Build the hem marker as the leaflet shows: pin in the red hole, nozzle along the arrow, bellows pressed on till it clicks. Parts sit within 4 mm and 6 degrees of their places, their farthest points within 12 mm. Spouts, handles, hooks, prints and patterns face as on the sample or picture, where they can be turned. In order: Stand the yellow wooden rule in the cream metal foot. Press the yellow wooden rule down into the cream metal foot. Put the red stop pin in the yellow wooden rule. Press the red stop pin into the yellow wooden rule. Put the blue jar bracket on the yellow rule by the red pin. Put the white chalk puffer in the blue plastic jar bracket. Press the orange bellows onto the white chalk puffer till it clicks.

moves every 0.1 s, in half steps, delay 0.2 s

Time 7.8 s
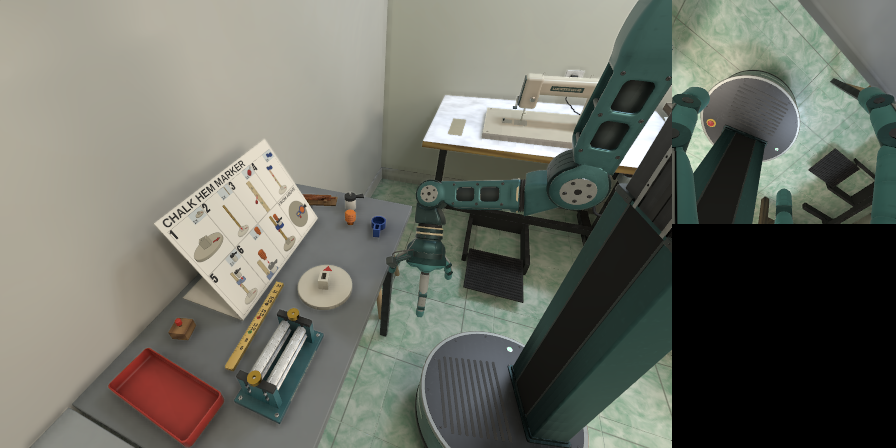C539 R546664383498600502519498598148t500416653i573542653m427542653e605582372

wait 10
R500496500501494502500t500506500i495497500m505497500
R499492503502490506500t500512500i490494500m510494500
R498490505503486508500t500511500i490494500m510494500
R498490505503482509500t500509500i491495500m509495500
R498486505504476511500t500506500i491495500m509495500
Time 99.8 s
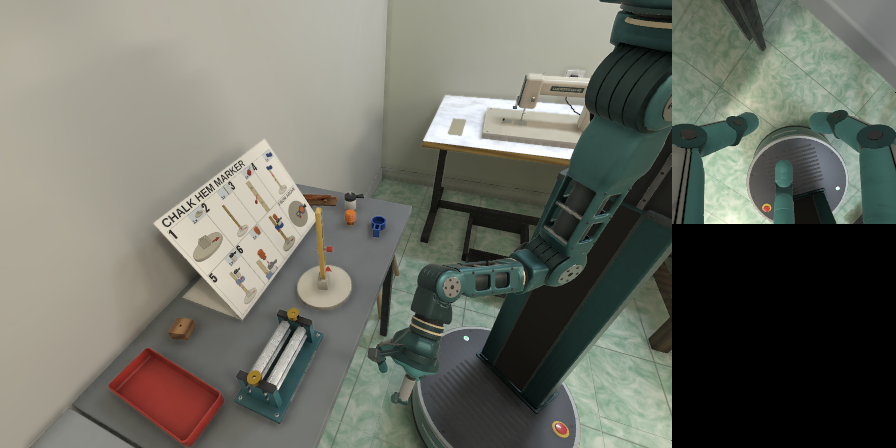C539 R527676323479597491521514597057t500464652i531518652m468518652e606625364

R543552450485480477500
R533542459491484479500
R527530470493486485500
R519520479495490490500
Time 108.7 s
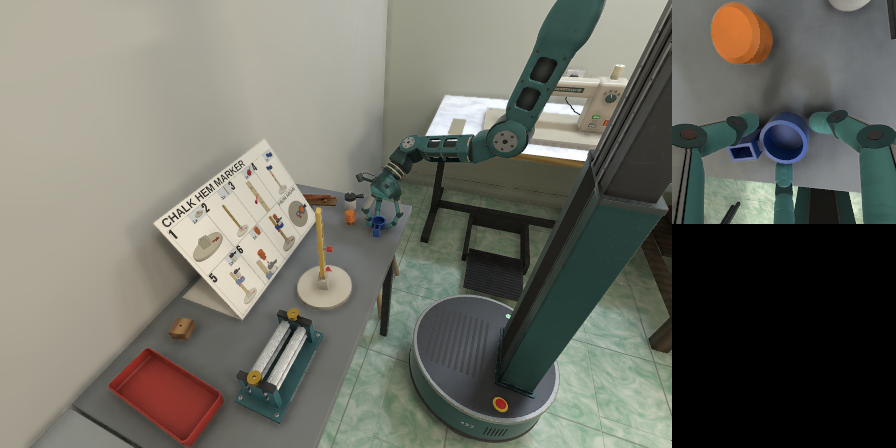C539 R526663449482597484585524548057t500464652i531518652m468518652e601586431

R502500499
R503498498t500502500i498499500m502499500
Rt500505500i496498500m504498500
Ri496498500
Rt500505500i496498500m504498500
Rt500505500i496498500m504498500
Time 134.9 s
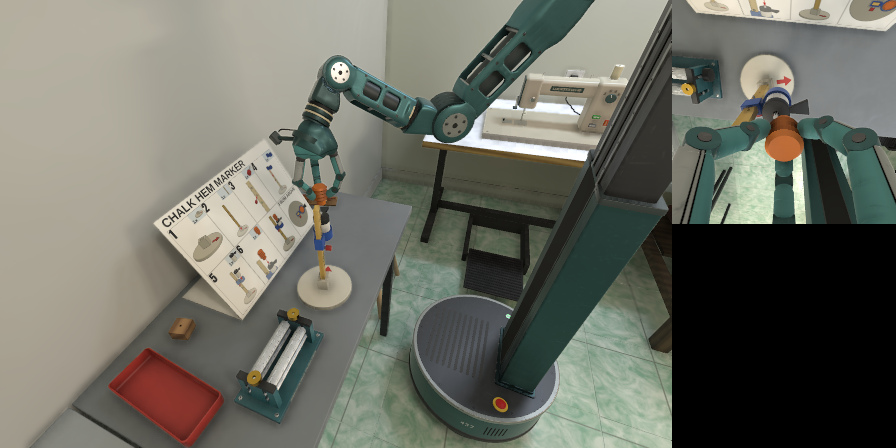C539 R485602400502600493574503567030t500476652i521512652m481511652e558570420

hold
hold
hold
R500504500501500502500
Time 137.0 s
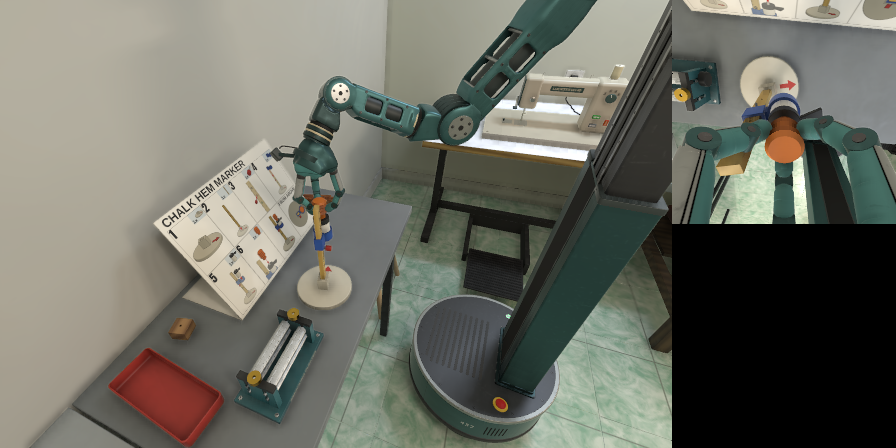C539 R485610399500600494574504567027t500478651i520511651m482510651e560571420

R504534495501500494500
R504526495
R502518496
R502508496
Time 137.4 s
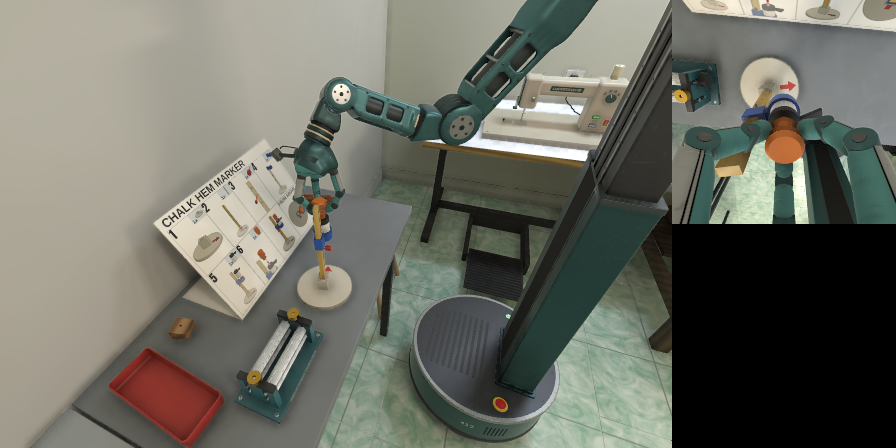C539 R485610399500600494575504567027t500478651i520512651m482510651e560571420

R502496499
R502490499
R500486500
R500486500
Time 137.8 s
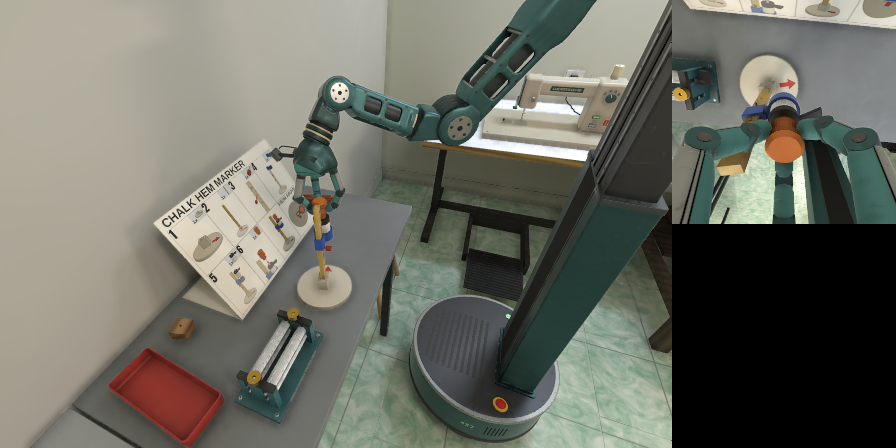C539 R485609399502600494574502567028t500478651i520511651m482510651e560571420

R501492502
hold
hold
R500502497503500500500t500519491i475486485m525486484
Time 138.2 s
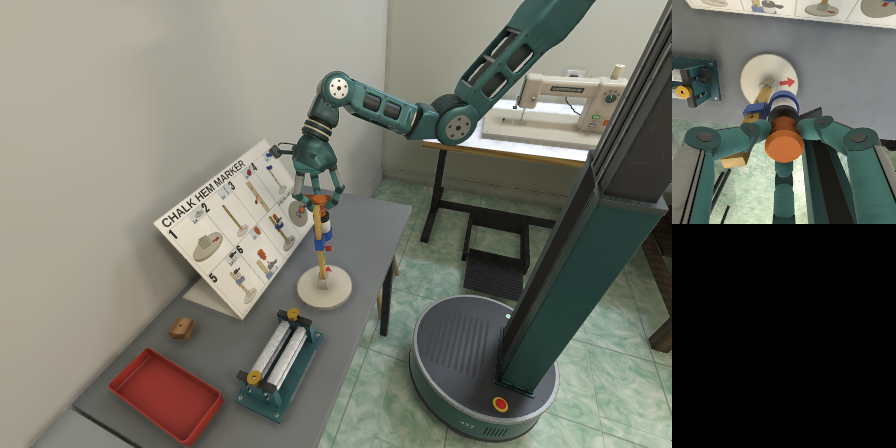C539 R485607399503600494574502567028t500478651i520511651m482510651e560570420

R500502493t500516493i479488488m521488488
R500502490504500499500t500513495i481489491m518489490
R500504490504500499500t500512495i484491492m516490491
R500506490t500511496i485491493m515491493
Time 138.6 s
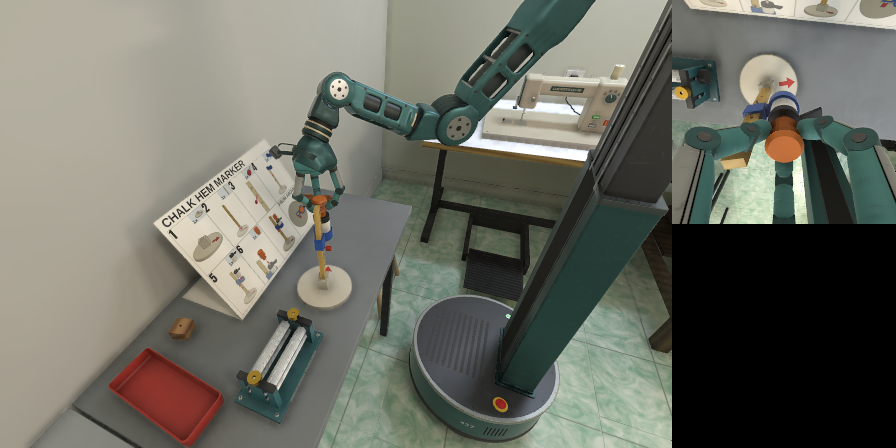C539 R485608398502600496574501567028t500477651i520511651m482510651e560570419

R501506492503500500500t500510496i486492493m514492493
Ri487492494m513492493
Rt500509496
R500502500i488493495m512493494
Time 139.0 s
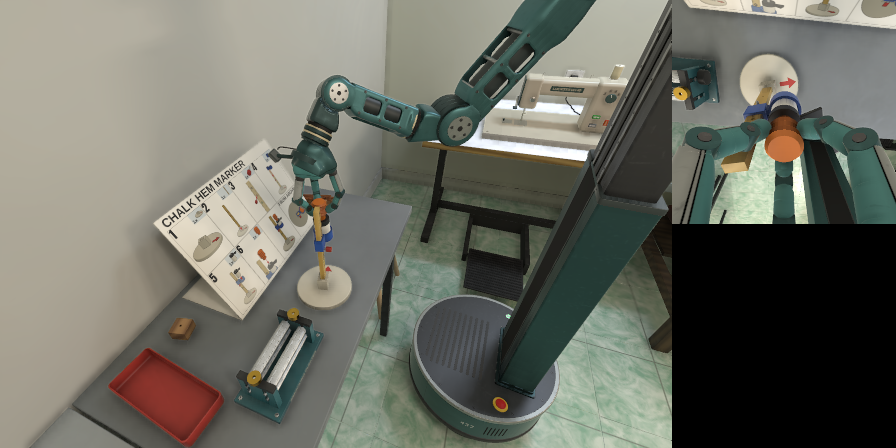C539 R485609397502600498574499567029t500477651i520512652m482511652e560570417

Rt500509497
Rt500507498i491495496m509494496
Rt500502499i497498499m503498499
Rt500499500i501500500m499500500
Rt500499500
Rt500498500i501501500m499501500
Rt500498500i502501500m498501500
Rt500495500i504502500m494504500
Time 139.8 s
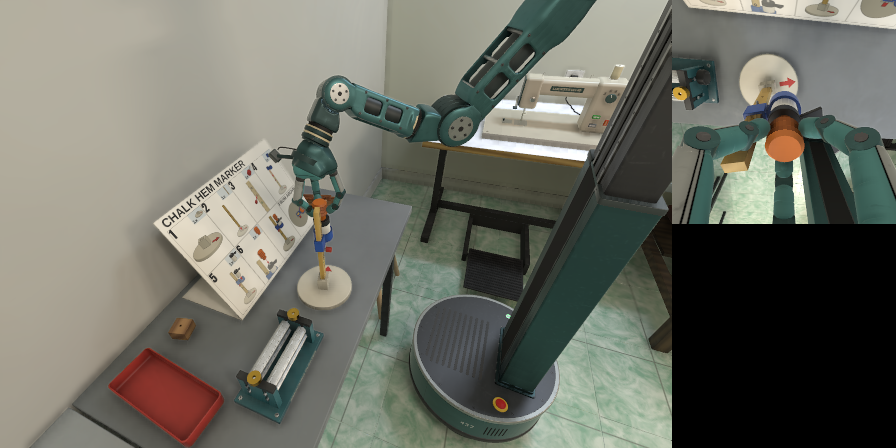C539 R485609397502600498574499567033t500475652i522513652m480512652e560570417

Ri504503500
Rt500496500m495503500
hold
Rt500497500i503502500m497502500
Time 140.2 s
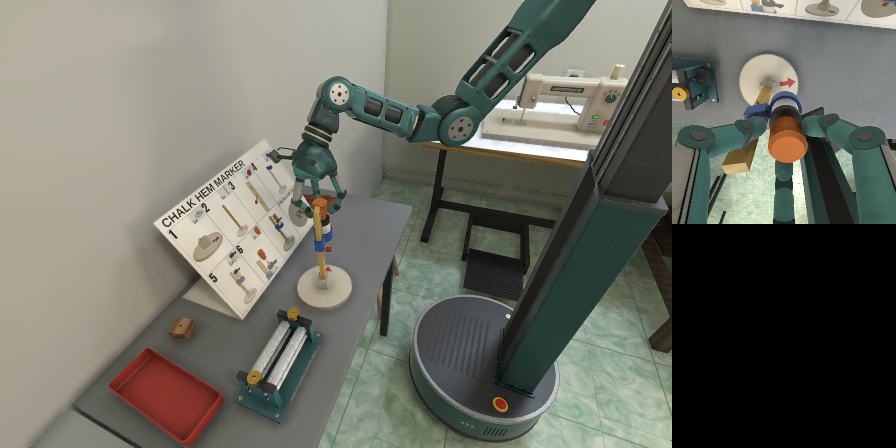C539 R485609397503600498574499567043t500470652i526515652m475515652e560570417

R500492500t500492500i507504500m493504500
R500480500t500488500i510506500m490506500
R498462501
R498448501
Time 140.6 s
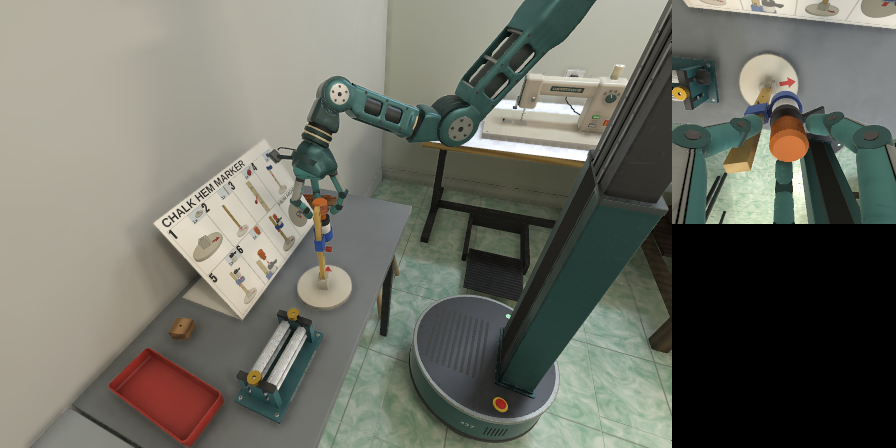C539 R485608397502600498574499567055t500464652i531518652m469518652e559570417

R504442502499500508500
R512444503497500517500
R524448505495500524500
R529446506494502529500
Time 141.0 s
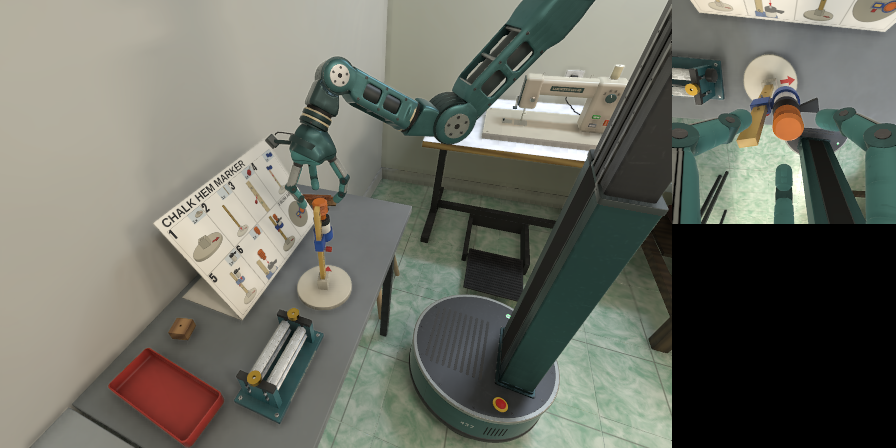C539 R485597397498600498574503567070t500457652i537522652m463521652e559570418

R537448507495502534500
R540450508494500536500
R539454509493500535500
R536456509493500532500
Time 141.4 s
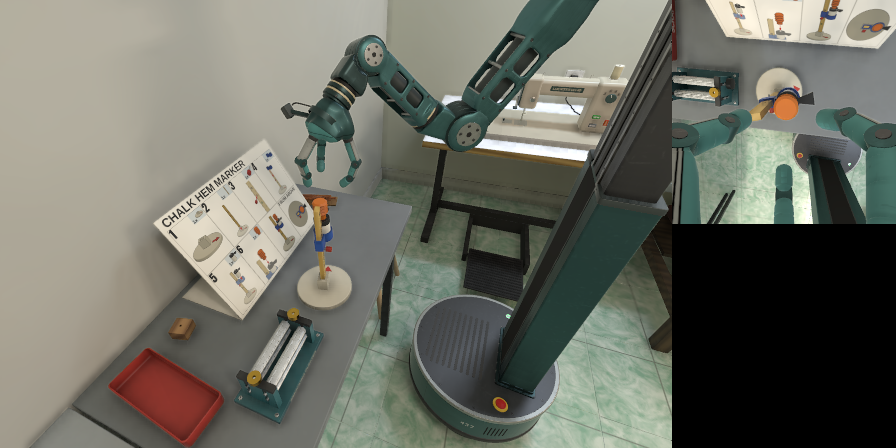C539 R491586398476597494572522566070t500457652i537522652m463522652e570577419

R531462505496500525500
R525470504497500520500
R517480503498500514500
R510488503499500508500
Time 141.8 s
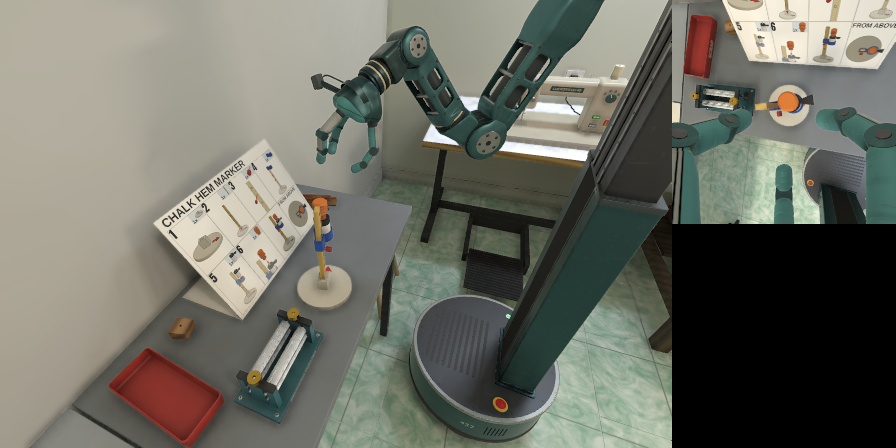C539 R498577399456589490566539564070t500457652i537522652m463522652e580582421

hold
hold
R500500500500500500500
hold
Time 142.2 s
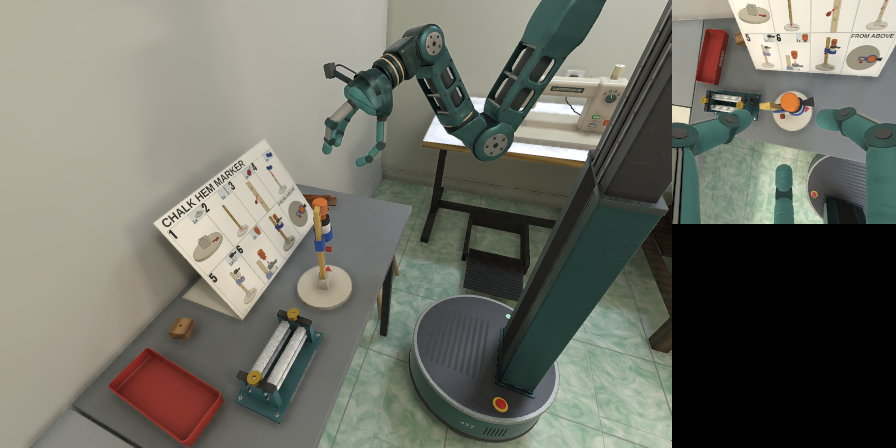C539 R500575400451587489563543564070t500457652i537522652m463522652e582582421

hold
hold
hold
hold
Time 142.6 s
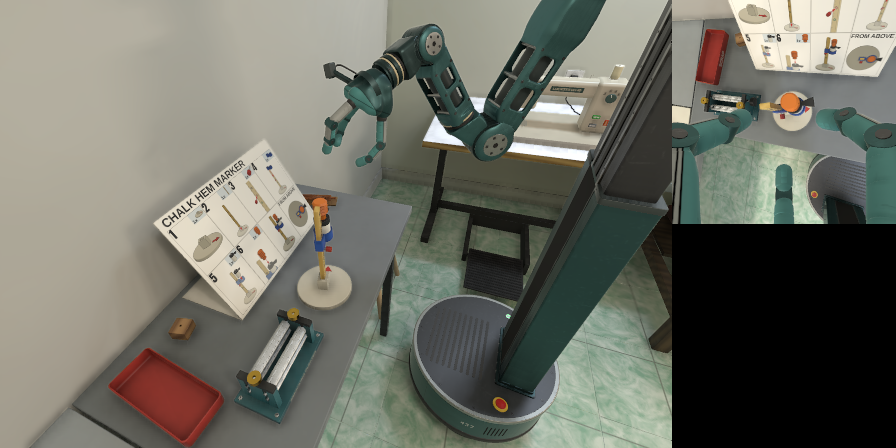C539 R500575400451587489563543564070t500457652i537522652m463522652e582582421

hold
hold
hold
hold
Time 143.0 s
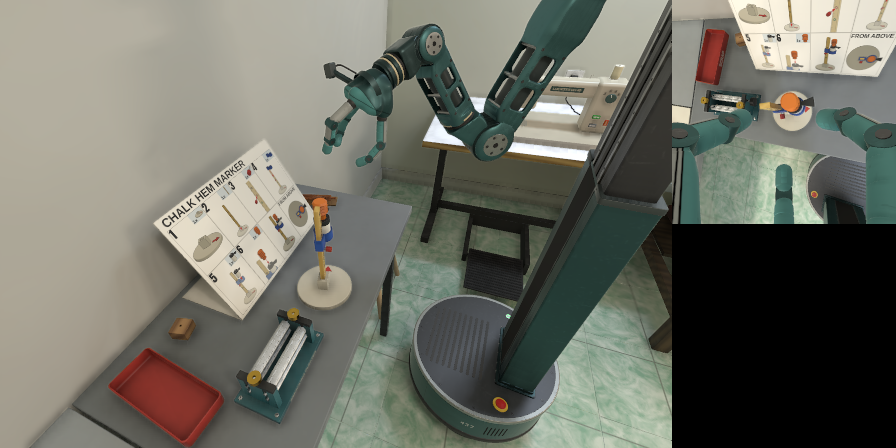C539 R500575400451587489563543564070t500457652i537522652m463522652e582582421

done
